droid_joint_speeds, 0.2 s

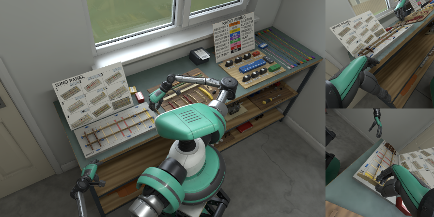R joints 85 93 -80 117 121 -60 -53, 409 -294 933, 1 7 -100, 39 92 7, 0, tips 15 40 124, 24 54 125, 6 55 125, -10 42 56, -22 42 51. L joints 49 85 -58 118 124 -36 -42, 423 205 873, -4 -35 -93, -62 74 -26, 96, tips 15 12 123, 21 -106 124, 4 -106 125, -13 -107 122, -28 -104 102. Torso joints 221. Base. Camera -156 567 2106, 34 -57 -75, -84 -55 4

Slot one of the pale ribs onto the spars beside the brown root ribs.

[-0.03, -0.62, 0.09, -0.01, -0.49, 0.24, 0.76, 1.00, 0.000, 0.000, 0.000, 0.000, 0.000, 0.000, 0.000, 0.000, 0.000, 0.000, 0.000, 0.000, 0.000, 0.000, 0.000, 0.00, 0.00, 0.00, 0.00, 0.00, 0.00, -0.01, 0.00, 0.000, 0.000, 0.000, 0.000, 0.000, 0.000, 0.000, 0.000, 0.000, 0.000, 0.000, 0.000, 0.000, 0.000, 0.000, 0.000, 0.000, 0.000, 0.00]
